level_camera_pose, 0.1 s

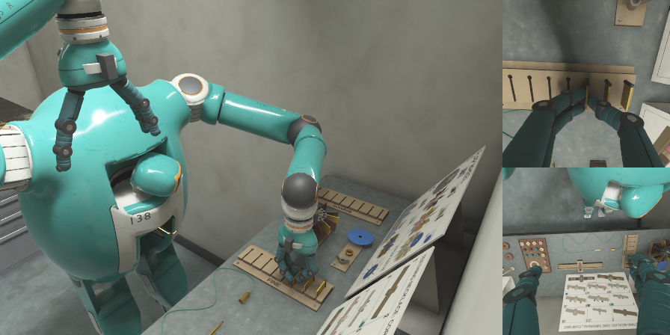R -217 224 493, 1 100 0, 61 -1 79, 126, tips 0 -75 146, 12 74 147, -12 74 147. L 91 621 606, 1 100 2, 78 0 -62, 1, tips 0 10 145, 12 -8 147, -12 -9 146. Base. Camera 660, -1 48 87, 100 2 0
R446556373501600500561499579126t500500500i500500500m500500500 L523655401501600502578500438001t500500500i500500500m500500500 B500500500

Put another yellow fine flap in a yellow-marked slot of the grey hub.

L523654401501600502578500438000t500499500i500503500m500504500
